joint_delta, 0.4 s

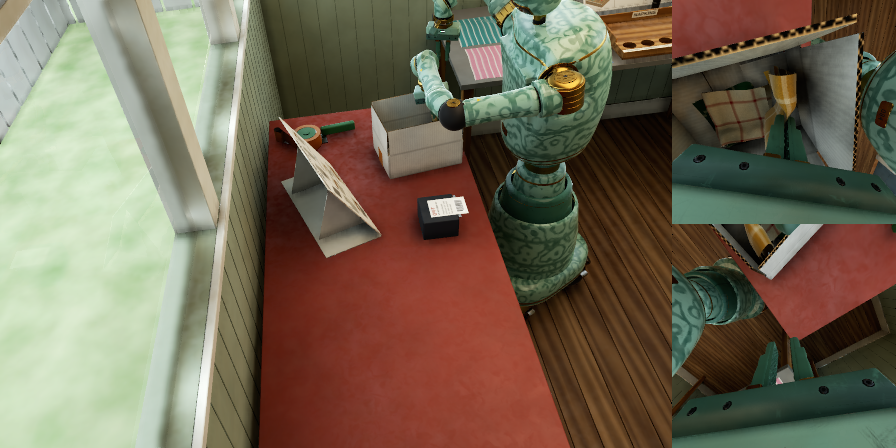R joints 148 64 -120 140 146 -101 33, 320 -248 260, 0 1 -100, 93 -38 0, 19. L joints 92 2 -87 92 133 -117 20, 380 -56 141, -19 4 -98, -93 32 19, 3. Torso joints 293. Base. Camera 749 1659 1353, 2 -72 -70, -99 8 -11

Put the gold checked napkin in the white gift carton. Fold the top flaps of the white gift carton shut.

R500500500500501500500500 L496506509458498485504502 B500500500
